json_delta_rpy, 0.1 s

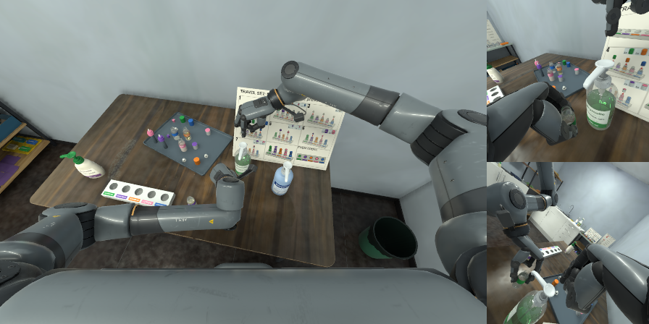R 558 -3 237, -5 31 -95, -16 93 32, 0, tips 24 44 81, 23 47 124, 6 44 75, -13 40 67. L 470 45 95, 32 -29 -90, -67 -75 0, 21, tips 16 -27 123, 25 -63 125, 6 -66 124, -13 -42 56. Base. Head 0 57. Camera 120 0 727, 55 0 -84, 0 -100 0

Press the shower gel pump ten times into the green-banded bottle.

{"right": {"position": {"x": 0.3, "y": 0.3, "z": 0.1}, "rotation": {"roll": 0.1, "pitch": 0.0, "yaw": -0.1}}, "left": {"position": {"x": -3.2, "y": -9.9, "z": -0.3}, "rotation": {"roll": 0.0, "pitch": 0.1, "yaw": 1.9}, "grip": 0.06}}
